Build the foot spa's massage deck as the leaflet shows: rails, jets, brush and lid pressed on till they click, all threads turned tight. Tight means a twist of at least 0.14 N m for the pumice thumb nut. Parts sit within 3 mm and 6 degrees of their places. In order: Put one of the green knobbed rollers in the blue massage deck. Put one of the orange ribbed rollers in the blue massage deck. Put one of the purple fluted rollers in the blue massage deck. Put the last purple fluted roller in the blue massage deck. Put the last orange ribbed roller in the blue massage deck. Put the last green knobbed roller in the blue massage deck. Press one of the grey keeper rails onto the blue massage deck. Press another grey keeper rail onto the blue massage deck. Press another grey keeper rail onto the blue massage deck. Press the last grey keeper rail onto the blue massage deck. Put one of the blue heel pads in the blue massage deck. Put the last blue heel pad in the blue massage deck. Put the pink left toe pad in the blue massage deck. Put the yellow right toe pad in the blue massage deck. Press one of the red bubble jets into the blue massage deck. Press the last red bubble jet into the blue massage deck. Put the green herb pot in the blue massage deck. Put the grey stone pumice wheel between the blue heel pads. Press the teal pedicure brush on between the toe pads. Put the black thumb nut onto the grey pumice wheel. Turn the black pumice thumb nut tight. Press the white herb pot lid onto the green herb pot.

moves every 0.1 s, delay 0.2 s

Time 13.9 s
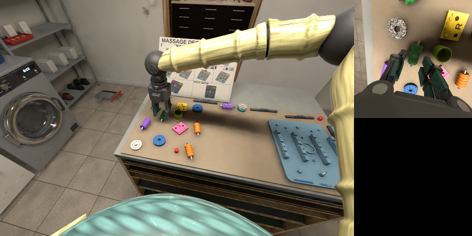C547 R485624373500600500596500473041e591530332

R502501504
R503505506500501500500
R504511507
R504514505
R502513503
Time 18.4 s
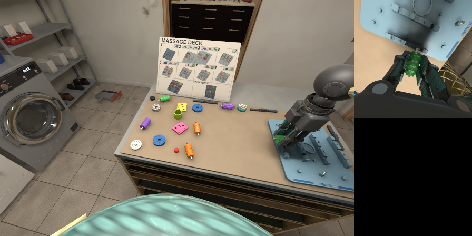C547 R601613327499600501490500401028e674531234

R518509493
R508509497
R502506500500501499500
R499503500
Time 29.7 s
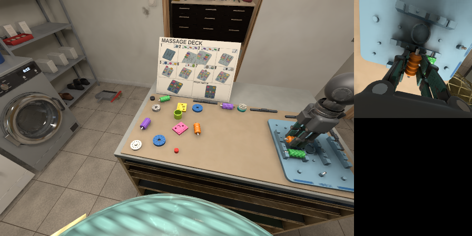C547 R616621333500600500482500402028e677536233

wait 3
R499501500
R499503501
R499505501500499500500
R500505500
R500504500
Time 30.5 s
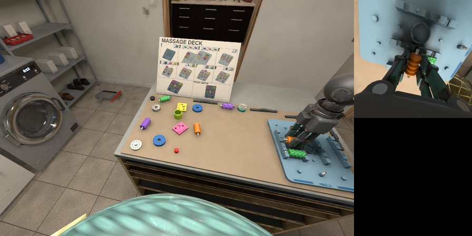C547 R616622333500600500482500402028e677536234

R499504500
R499505500
R500505500
R500505500
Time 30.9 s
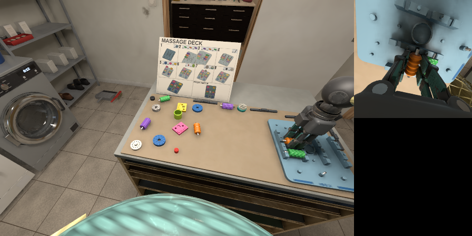C547 R616625333500600500483500401028e677537234

R499505500
R499504500
hold
hold
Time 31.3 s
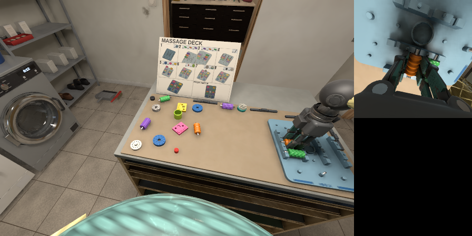C547 R616627333500600500483500401028e677537235

hold
R499500500500500500510
R499500500500500500505
hold
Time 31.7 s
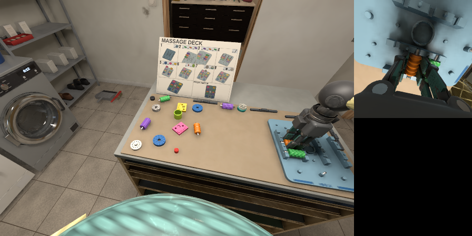C547 R616627333500600500483500401028e677537235

hold
hold
hold
R500496500
R500491500
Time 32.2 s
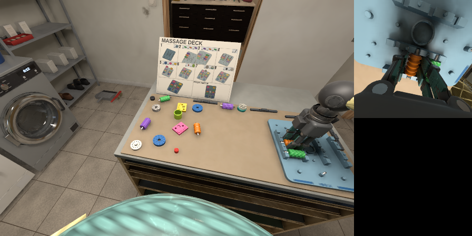C547 R616628333500600500483500401033e677537235

R498483501e499497497
R496472504e498493498
R488470514
R474476529500501500500
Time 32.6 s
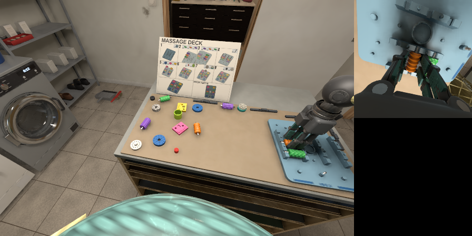C547 R615622333500600500483500401033e677536234

R464487541e478475552
R461496546500501500500e476481558
R462502546e473486559
R461504546500502501500e471489557
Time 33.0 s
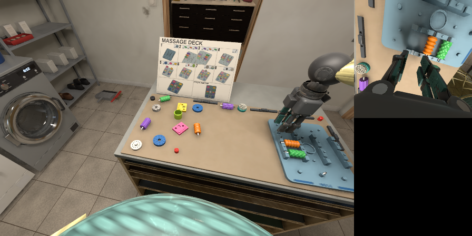C547 R604613347500600500482500402033e670527247

R460504547e469492555
R459504547501501500500e468496554
R459503546502501500500e467498551
R461504545501501501500e466500547
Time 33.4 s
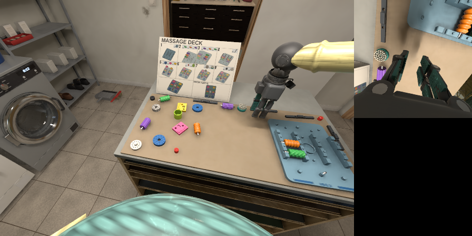C547 R585615370500600499480499402033e654521279

R465505542501501501500e468503542
R470506536501501500500e472505536
R476507528501501500500e477506528
R482509521e483507521
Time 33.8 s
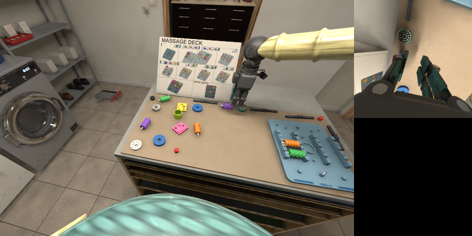C547 R571617386500600499478499402033e642522294

R489511514
R496510506
R500507500
hold
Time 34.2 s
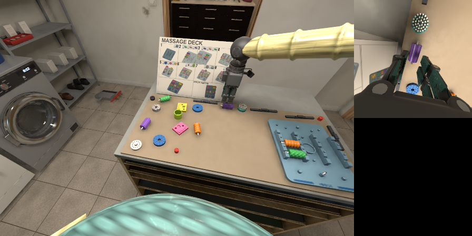C547 R564621395500600499478499403033e634524305

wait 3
R500500500
hold
R500500500
hold
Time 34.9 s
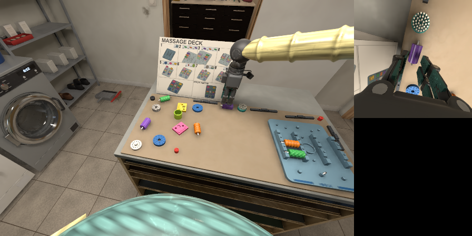C547 R564622395500600500478500403033e634525305

hold
R499500500
R498500500
hold
R499499500
hold
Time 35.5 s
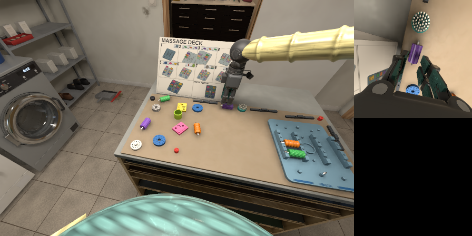C547 R564622395500600500478500403033e634525305

hold
R502503499500500500512
R505506498500499500500
R508511496500498500500
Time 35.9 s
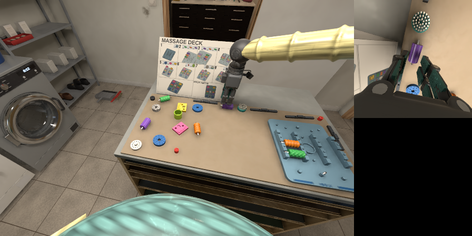C547 R564622395500600500478500403033e634525305

R509515496
R506516498e506509500
R502514499
R500510500
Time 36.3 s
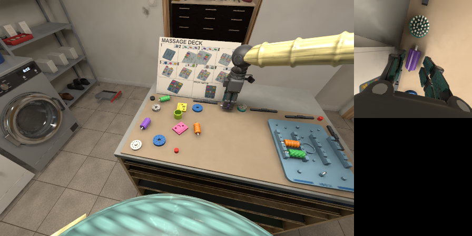C547 R567627393500600500479500402045e636527304

R500506500
hold
hold
hold
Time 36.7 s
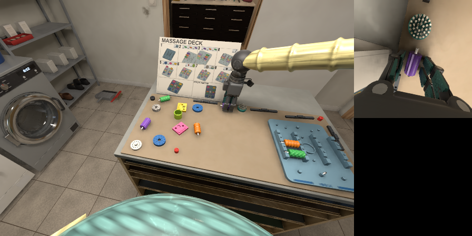C547 R568631393500600500479500402045e637529305

hold
hold
R499500500500499500474
hold
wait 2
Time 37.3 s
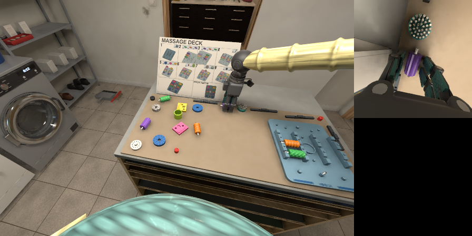C547 R568631393500600500480500402042e636529305

R500497500
R500491500
R502481498
R505471495e506488487
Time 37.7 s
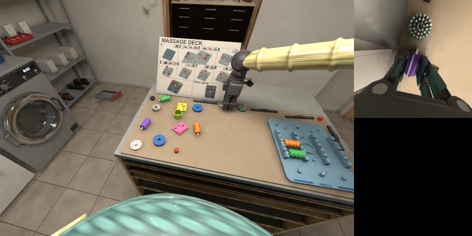C547 R567630393500600500480500402028e636528305

R514469485e514487477
R528476471e526489465
R540484462e534493455
R545493458e537498451
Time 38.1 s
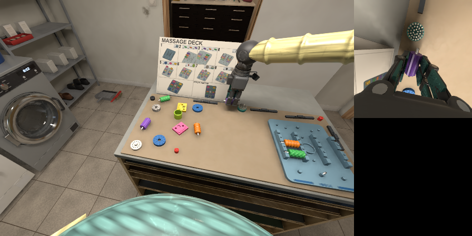C547 R571620390500600500480500402028e640524299

R545499456e536503450
R544499456499499499500e534506449
R544500456e532509447
R544500457e530511446
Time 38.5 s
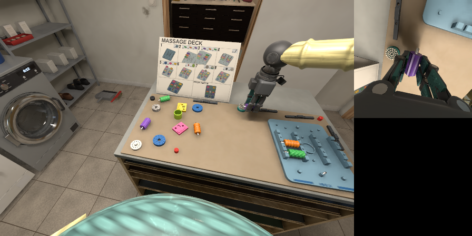C547 R591616370499600501480501402028e659524272

R542501460e526513449
R536503465
R529506471
R520509479
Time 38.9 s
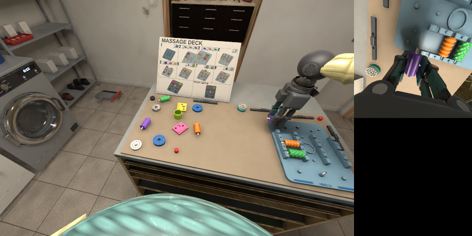C547 R608616354500600501481501402028e668528254

R512511488
R505510496
R501507499
hold
